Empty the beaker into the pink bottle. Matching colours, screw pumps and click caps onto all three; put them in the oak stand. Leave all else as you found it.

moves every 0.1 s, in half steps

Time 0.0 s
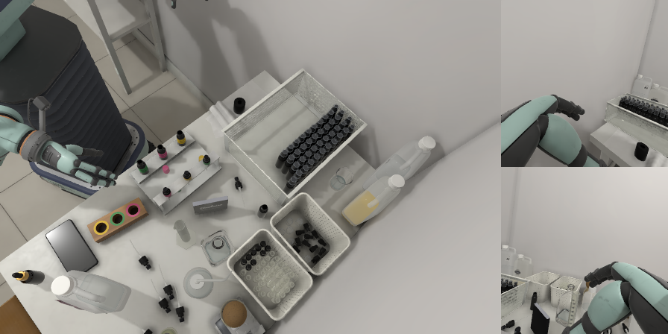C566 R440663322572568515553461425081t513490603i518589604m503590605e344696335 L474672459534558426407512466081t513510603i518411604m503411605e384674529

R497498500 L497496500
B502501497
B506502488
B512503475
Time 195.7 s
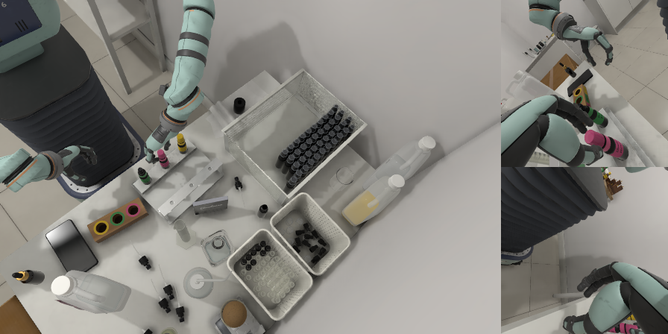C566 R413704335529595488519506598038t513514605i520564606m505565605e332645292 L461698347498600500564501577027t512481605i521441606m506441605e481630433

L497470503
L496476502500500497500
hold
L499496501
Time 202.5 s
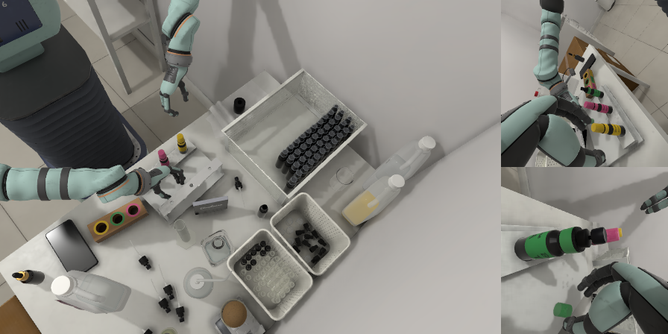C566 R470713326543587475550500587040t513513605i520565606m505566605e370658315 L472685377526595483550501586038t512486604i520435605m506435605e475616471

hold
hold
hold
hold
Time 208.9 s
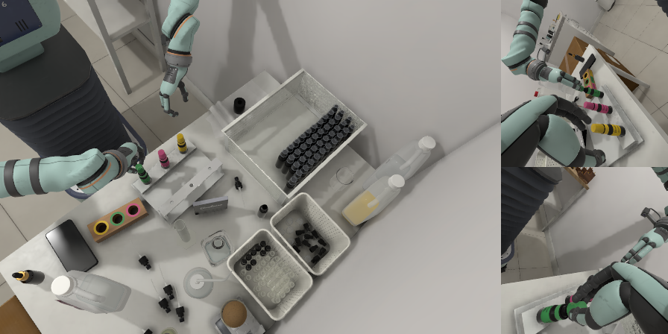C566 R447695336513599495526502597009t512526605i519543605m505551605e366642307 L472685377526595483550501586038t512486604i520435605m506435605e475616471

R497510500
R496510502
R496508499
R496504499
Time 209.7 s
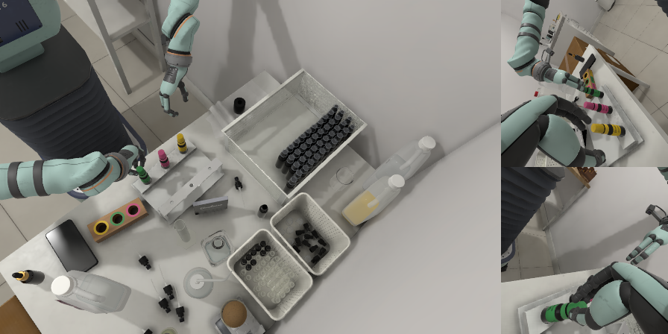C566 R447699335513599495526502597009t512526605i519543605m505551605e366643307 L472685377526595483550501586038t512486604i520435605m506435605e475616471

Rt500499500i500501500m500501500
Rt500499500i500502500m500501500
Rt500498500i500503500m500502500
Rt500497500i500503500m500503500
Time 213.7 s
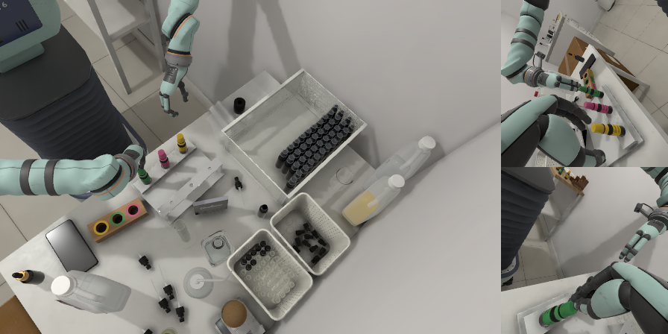C566 R449695335500600500526500597000t513538604i521543606m505541605e373644313 L472685377526595483550501586038t512486604i520435605m506435605e475616471

R496508502t499501499
R497512500
R496516499t500509497i498495498m500497499
R496520499t503524487i495487494m499489494
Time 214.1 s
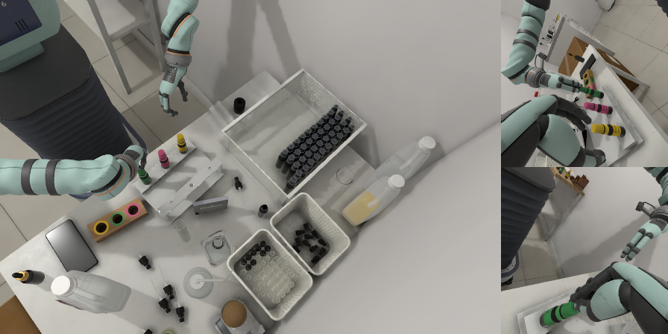C566 R448696335500600500526500597000t513539603i521542606m504541604e373645314 L472685377526595483550501586038t512486604i520435605m506435605e475616471

R499524499t506537473i493480488m498482487
R499526499t507536472i494478487m497482487
R499528499t507536473i495476486m497481487
hold
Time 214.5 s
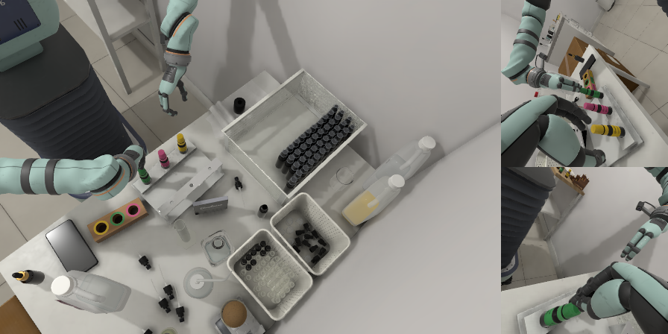C566 R448696335501600500526500597000t513542602i519540604m505540604e373645314 L471685377526595483550501586038t512486604i520435605m506435605e475616471

Ri494481488
R497524497i494482489
R497516497
R497510497
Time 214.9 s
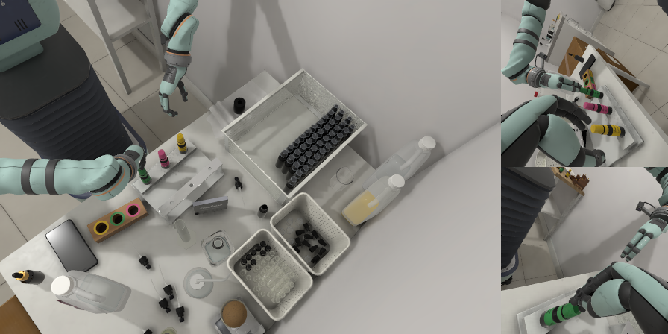C566 R448696335501600500526500597000t513544601i519539604m505540603e373645314 L472685377526595483550501586038t512486604i520435605m506435605e475616471

R496502499
R496498499t506532475m498482488
R496492502t506529478i494484491m498483489
R496486502t505521484i495487492m499493495
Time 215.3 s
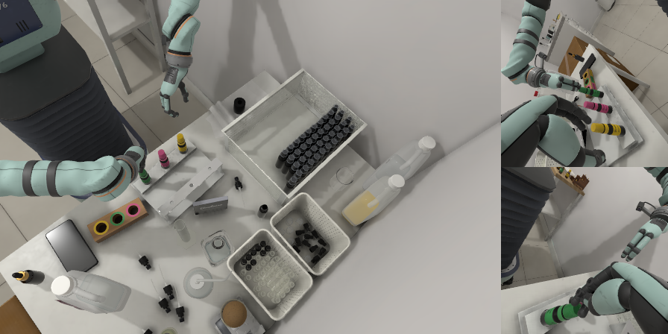C566 R449697335500600500526500597000t513550599i519538604m504532599e373645313 L472685377526595483550501587038t512486604i520435605m506435605e475616471

R496482502t504519486i495486492
R496484502t505520485i495486492m499496497
Rt505522482i494485491m499493495
Rt505519485i495486492m499495496
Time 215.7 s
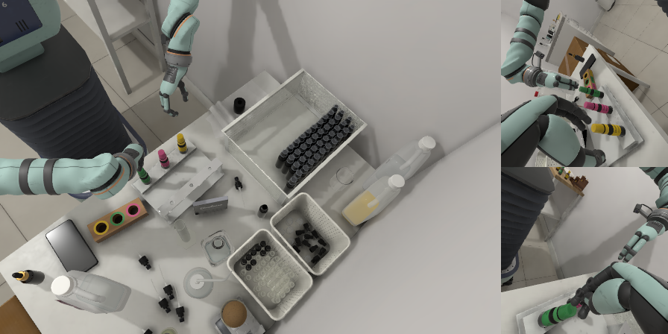C566 R448694335500600500526500597000t513553597i519538603m504530598e373644313 L472685377526595483550501586038t512486604i520435605m506435605e475616471

Rt504515489i496488493m500497498
Rt502510494i497491494m499500499
Rt501506498i498494496m499502501
Rt500501501i500496496m499504501
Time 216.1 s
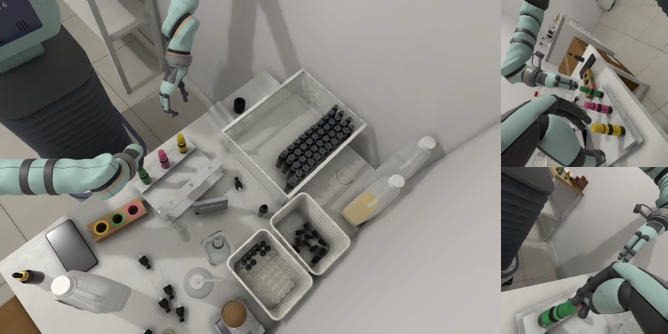C566 R449694335500600500526500597000t514553598i519539603m504531598e373644313 L472685377526595483550501586038t512486604i520435605m506435605e475616471

Rt498491505i502500498m500508504
Rt496486506i501503499m499510504
Ri502504501
Ri501503501
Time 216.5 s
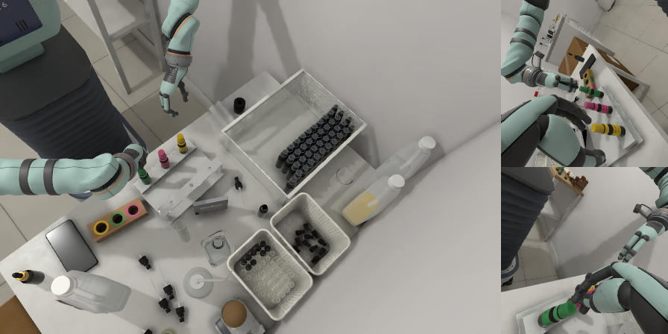C566 R449694335500600500526500597000t513548601i521540601m503538601e373644313 L472685377526595483550501586038t512486604i520435605m506435605e475616471

Rm500503502
Rt498492503m500503502
R496492502t498491503m500504502
R496480502t497482504i502508502m500511503
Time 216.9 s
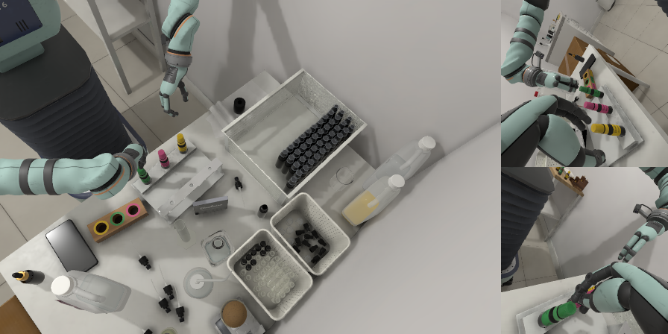C566 R449693335500600500526500597000t513547602i521541602m504538601e373644313 L472685377526595483550501586038t512486604i520435605m506435605e475616471

R494474500500500494500t497475506i503520502m499522503
R490480502496496483500t497471505i502524501m499523502
R485488502494494473500t498474502i500519500m501520501
R483490501493492469500t500485499i498510500
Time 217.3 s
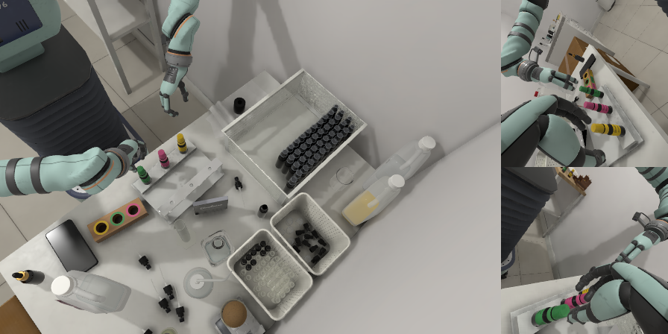C566 R448690335508600498524500597023t511523607i524560603m503559603e367643308 L472685377526595483550502586038t512486604i520435605m506435605e475616471

R485492502493492469500t501492499i498504501
R486496504494492471500t501497499i498501501m501502501
R490502502495494476500t501499499
R496514499498496487500
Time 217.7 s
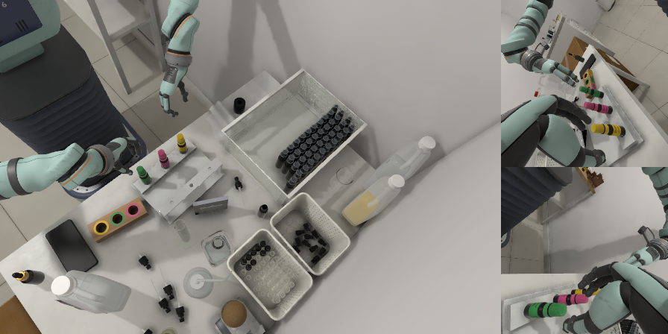C566 R446689335531595494519500598041t511513606i522567604m505566604e359647302 L472685377526595483550502586038t512486604i520435605m506435605e475616471

R500520500t501500499
Rt501500499i499499501m501499501
hold
hold
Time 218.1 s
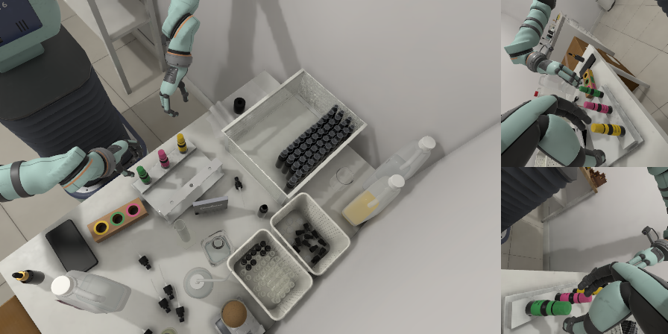C566 R446692335534594494517500598041t512513605i521566605m505566605e358649303 L472685377526595483550501586038t512486604i520435605m506435605e475616471

hold
R497506500t500502500i500498500m500498500
R501516499t500505500i500495500m500494500
R504524498
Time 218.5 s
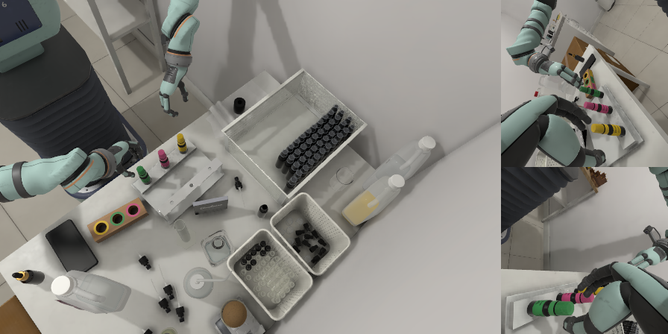C566 R446694335534594494517500598038t512514605i520565605m506565605e359650303 L472685377526595483550501586038t512486604i520435605m506435605e475616471

R504528498t500505500i500495500m500494500
R501524499t500504500i500495500m500494500
R500518500t500504500i500495500m500494500
R499510501t500504500i500495500m500494500
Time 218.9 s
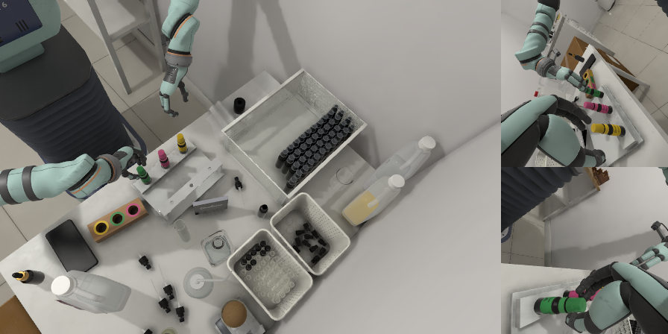C566 R448700335534594494517500598024t512520605i520557605m506556606e360654305 L472685377526595483550501586038t512486604i520435605m506435605e475616471

Rt500505500i500495500m500494500
Rt500505500i500495500m500494500
Rt500505500i500495500m500494500
Rt500500499i500495500m500499499
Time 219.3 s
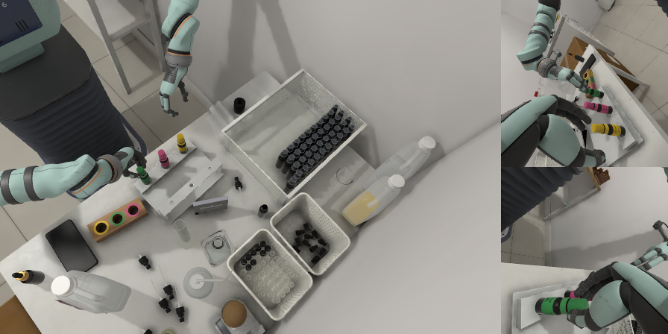C566 R448701335534594494517500598015t513524605i520552605m506550606e360654305 L472685377526595483550501586038t512486604i520435605m506435605e475616471

Rt500499500i500495500
Ri500495500
hold
R497496500t501507498i499499499m499497499
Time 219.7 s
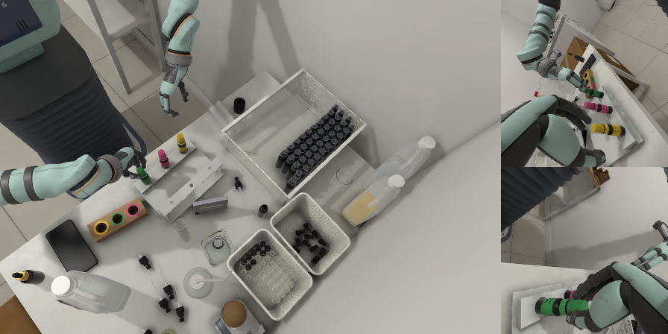C566 R448701335534594494517500598015t512521605i521547606m506550605e360654305 L472685377526595483550501586038t512486604i520435605m506435605e475616471

Rt501511497i499498498m499496498
R497488500t501508498i499500499m500498499
R497472500i499497499m500497499
R494460492500502500500t500507499
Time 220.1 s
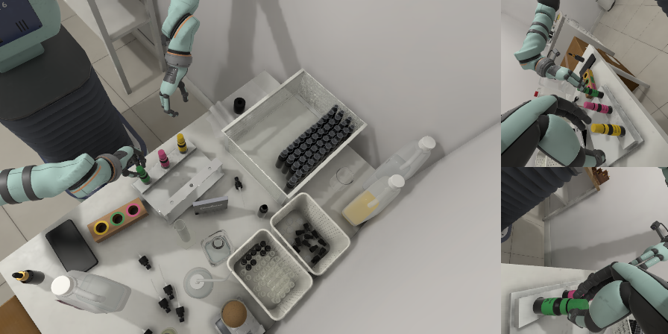C566 R448698335534594494518500598013t513524604i520548605m505550605e360653305 L472685377526595483550501586038t512486604i520435605m506435605e475616471

R486456479500506500500i499496499m500496499
R472462459500512500500
R460476437500516500500
R455486424500520500500
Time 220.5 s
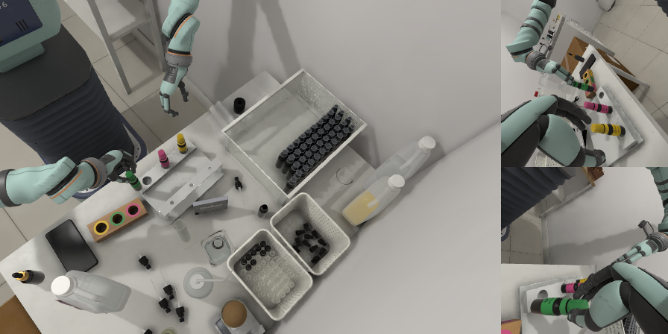C566 R443691326533594491526500597012t512524605i520548605m506550605e353649299 L472685377526595483550502586038t512486604i520435605m506435605e475616471

R453490420500522500500t501508498e445490475
R455492424500520500500t501509498m499495498e447488479
R458494430500518500500t501508498m499496498
R469506451500512500500
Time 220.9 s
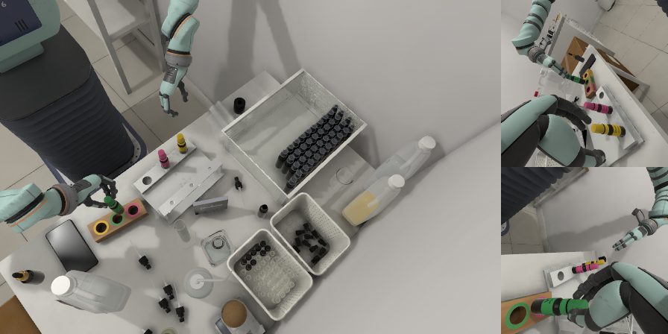C566 R434690309532594486540500592012t513524605i520548605m505550605e340647294 L472685377526595483550501586038t512486604i520435605m506435605e475616471

R486520477500506500500
R497520494t500507498
R499510501
hold
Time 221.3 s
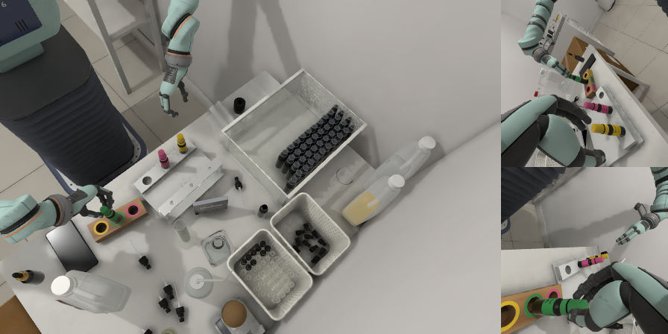C566 R432694306531594486543500590012t513524605i520548605m505549605e339649294 L472685377526595483550501586038t512486604i520435605m506435605e475616471

hold
hold
hold
R499502504500500503500
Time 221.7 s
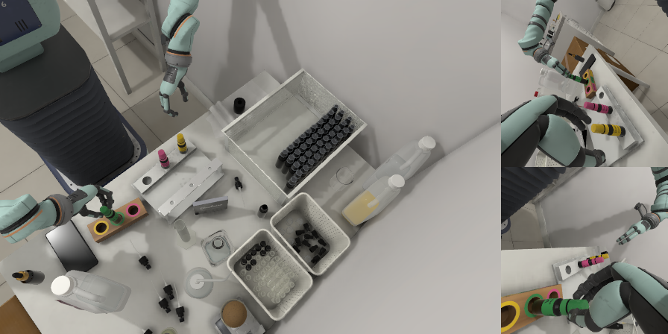C566 R432694306531594486543500590012t512524605i520548605m505549605e339649294 L472685377526595483550501586038t512486604i520435605m506435605e475616471

R499508507
R499510504
R497510503
R497508503
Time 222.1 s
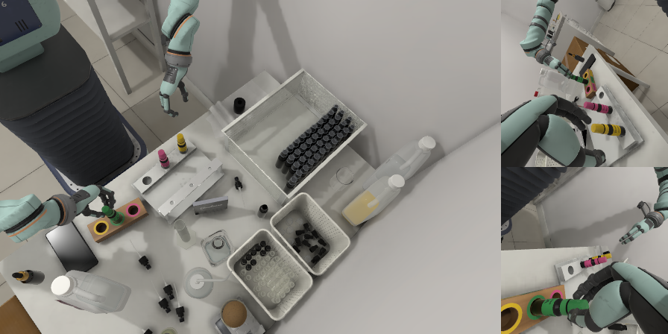C566 R432696307530594486543500590012t512524604i520548605m505549605e339650295 L472685377526595483550501586038t512486604i520435605m506435605e475616471

R499508501
R497504500
hold
hold
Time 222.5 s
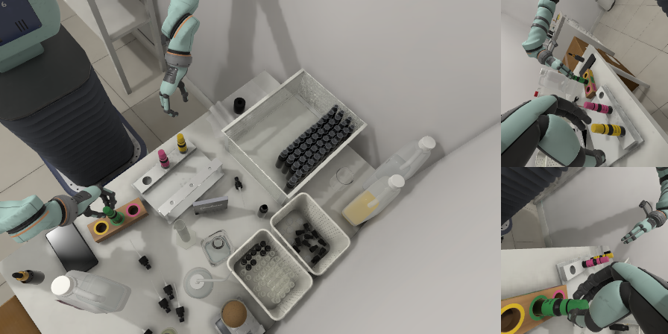C566 R432698307530594486543500590012t512524604i520548605m505549605e339651295 L472685377526595483550501586038t512486604i520435605m506435605e475616471

hold
R497504500
R497510500
R499512501
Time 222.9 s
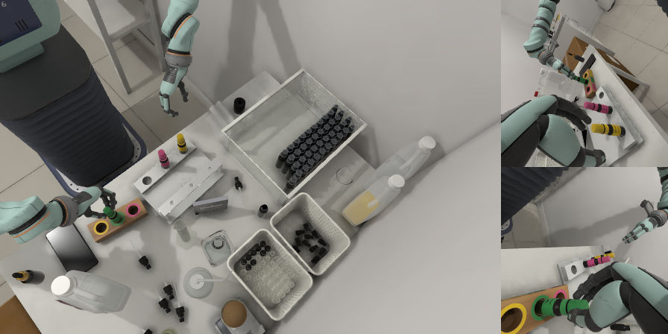C566 R432699307530594486543500590012t512524604i520548605m505549605e339652295 L472685377526595483550501586038t512486604i520435605m506435605e475616471

R499510501
Rt499508498i500497499
hold
hold
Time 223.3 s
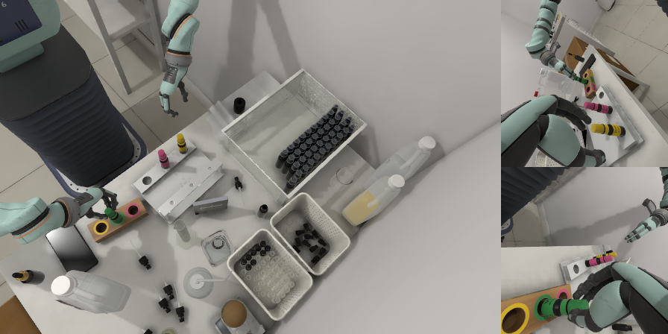C566 R432701307530594486543500590012t512524604i520548605m505550605e339653295 L472685377526595483550501586038t512486604i520435605m506435605e475616471

hold
Rt500507498i499498499
Rt500503499i500499499m500498499
Rt500499500i500501500m500501500
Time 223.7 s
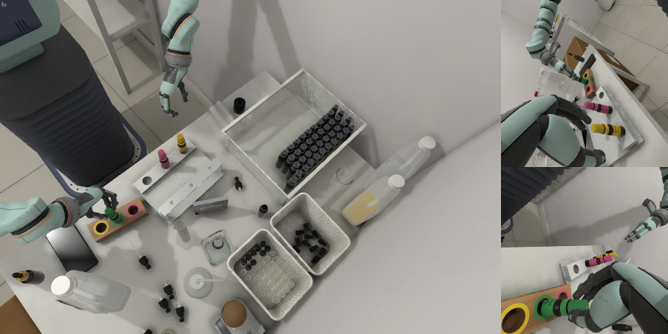C566 R432701307530594486543500590012t511524604i520547605m505550605e339653295 L472685377526595483550501586038t512486604i520435605m506435605e475616471

Rt500499500
Rt500498500i500502500m500502500
Rt500498500i500503500m500502500
Rt500496500i500504500m500504500
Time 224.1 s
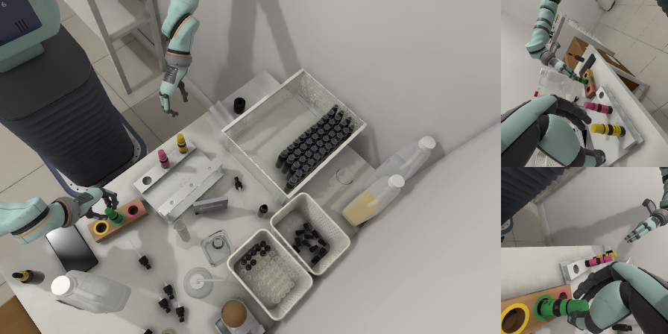C566 R432701307530594486543500590017t511522604i520549605m505552605e339653295 L472685377526595483550501586038t512486604i520435605m506435605e475616471

Rt501495500i500510500m500507500
Rt501498500
hold
Rt501501500m500502500
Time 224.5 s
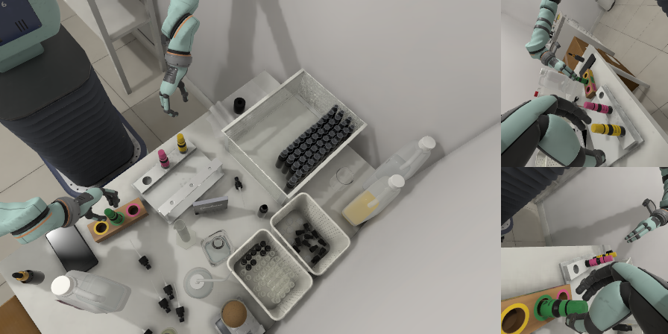C566 R432701307530594486543500590028t512518604i520559605m505559605e339653295 L472685377526595483550501586038t512486604i520435605m506435605e475616471

hold
hold
R494482503t500499500i500501500m500501500
R495466506t500494500i500506500m500506500
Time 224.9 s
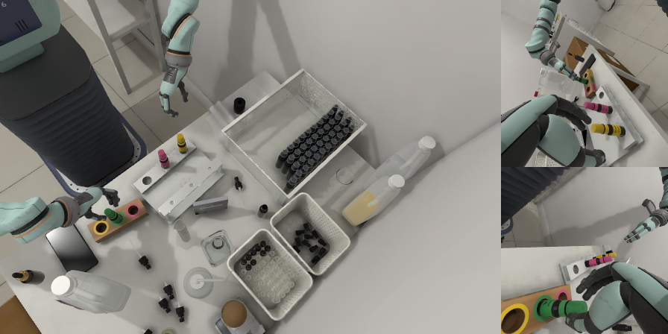C566 R432701307530594486543500590028t512519604i520559605m505559605e339652295 L472685377526595483550501586038t512486604i520435605m506435605e475616471

R504452522500496500500
R515446543500492500500
R532452564500488500500
R544460577500486500500e559478518
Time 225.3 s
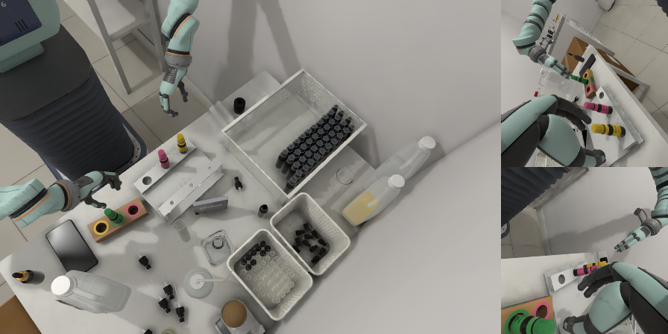C566 R435691313530594487539500592039t512514604i520565605m505565605e344647296 L472685377526595483550501586038t512486604i520435605m506435605e475616471

R550472585501484499500e566486525
R553482585501482499500e573496533
R554494584501484499500e574502540
R555500582501484499500
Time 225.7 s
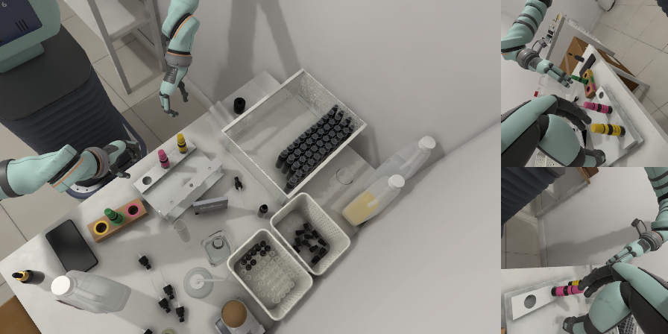C566 R448687334532594492526500597040t512513604i520565605m505565605e359645302 L472685377526595483550501586038t512486604i520435605m506435605e475616471

R552506577500486497500
R545512567499490499500
R529518540499494499500
R512524514
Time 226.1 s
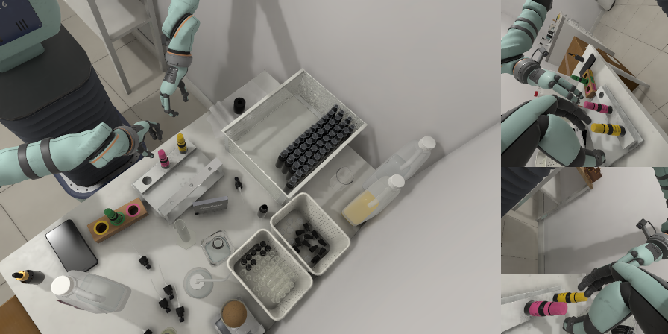C566 R458690348533594494518500598040t512513604i520565605m505565605e371647312 L472685377526595483550502586038t512486604i520435605m506435605e475616471

R501516501
hold
hold
hold
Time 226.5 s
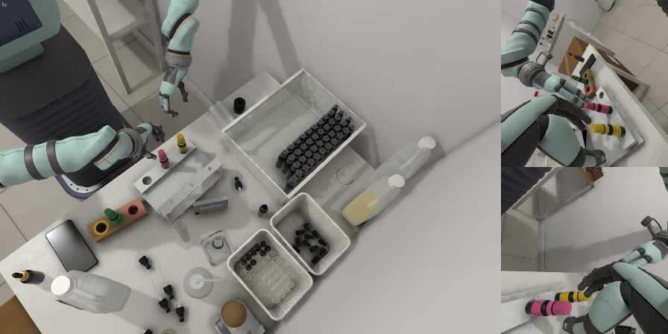C566 R459692348533594494518500598040t512513604i520565605m505565605e372649313 L472685377526595483550501586038t512486604i520435605m506435605e475616471

hold
hold
R497506500t500506500i500495500m500495500
R499516499
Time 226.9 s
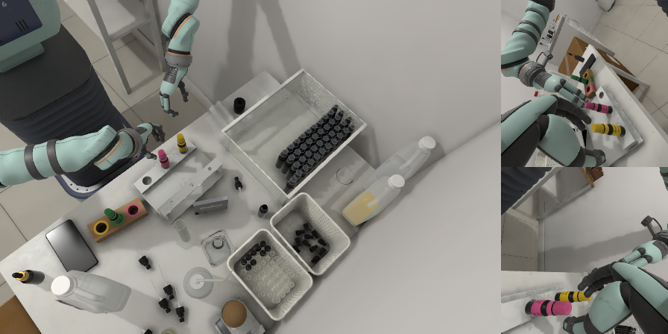C566 R459692348533594494518500598039t512513604i520565605m505565605e372649313 L472685377526595483550501586038t512486604i520435605m506435605e475616471

R501524499m500495500
R503528500500500497500t500504500i500496500m500495500
R503524500t500504500i500496500m500495500
R501518499t500504500i500496500m500495500
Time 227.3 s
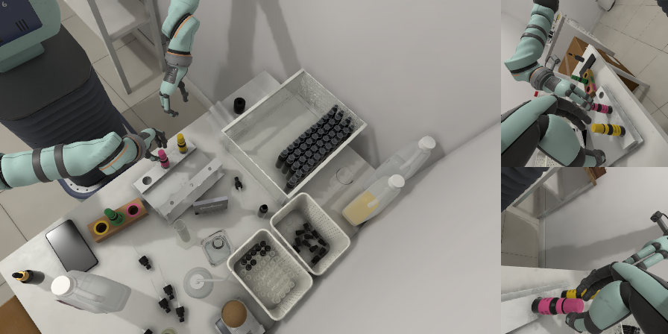C566 R460699348534594494518500598025t512520605i520558605m505558605e372653315 L472685377526595483550501586038t512486604i520435605m506435605e475616471

Rt500504500i500496500m500495500
R497500500t500504500i500496500m500495500
Rt500504500i500496500m500495500
Rt500504500i500496500m500495500
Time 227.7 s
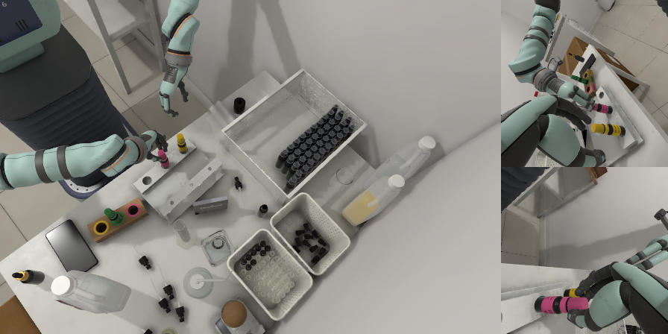C566 R460701348534594494518500598016t513524605i520554605m505552605e372654315 L472685377526595483550501586038t512486604i520435605m506435605e475616471

Rt500500499i500496500m501500500
Ri500496501
Ri500495500
Rt500503499i499500499m500497499
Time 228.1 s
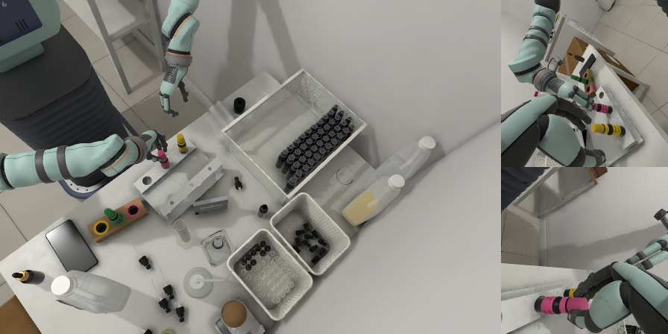C566 R460701348534594494518500598015t513524604i521550606m506552606e372654315 L472685377526595483550501586038t512486604i520435605m506435605e475616471

Rt501508499i499499499m499495499
Rt501512498i499498499m499494498
R497484500t501508498m500496498
R497470500m500496498
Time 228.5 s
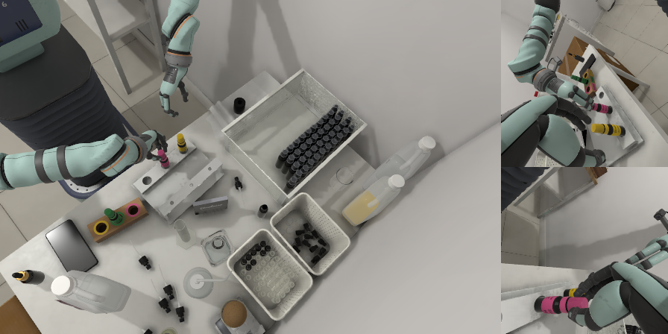C566 R461700347534594494518500598012t513526604i520551605m505551606e372654315 L472685377526595483550501586038t512486604i520435605m506435605e475616471

R493460493t500506498
R485454481
R474464457e479480473
R463480437e467488468
